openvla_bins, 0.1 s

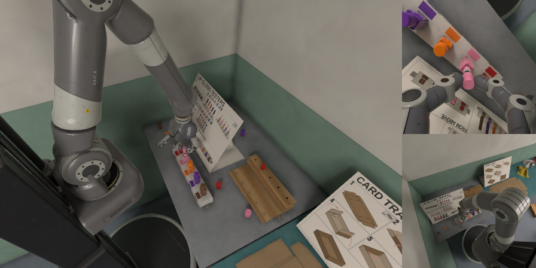R -73 61 924, -3 67 74, -92 -30 24, 13, tips 0 -20 175, 30 109 170, 0 17 178, -30 104 173. Base. Camera 831, -3 -70 -72

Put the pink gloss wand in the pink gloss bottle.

128 131 131 128 128 128 0 128 128 128 128 128 128 128 128 128 128 128 128 128 128 128
